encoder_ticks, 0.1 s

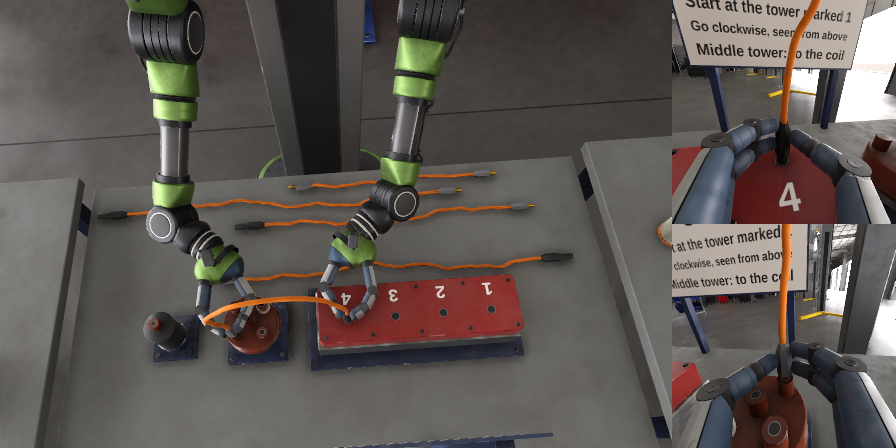R joints 12 1 52 103 -65 -37, 569 -172 150, 98 18 -9, 18 -98 4, 11, tips 0 -14 143, 12 14 145, -12 13 145. L joints -16 -1 54 127 -44 -50, 555 40 149, 98 -16 -8, -17 -98 -7, 10, tips 0 13 143, 12 -13 145, -12 -14 145. Torso joints 844. Base. Camera 780 28 1040, -41 0 -91, 6 100 -3
2185,2055,2637,3222,1307,1622,11,0,-14,143,12,14,145,-12,13,145,1870,2033,2662,3491,1548,1479,10,0,13,143,12,-13,145,-12,-14,145,844,0,0,2048

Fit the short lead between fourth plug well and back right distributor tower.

2185,2074,2590,3233,1302,1594,0,0,8,133,12,-8,134,-12,-7,136,1870,2058,2600,3517,1528,1442,0,0,-8,133,12,7,136,-12,8,134,843,0,0,2048
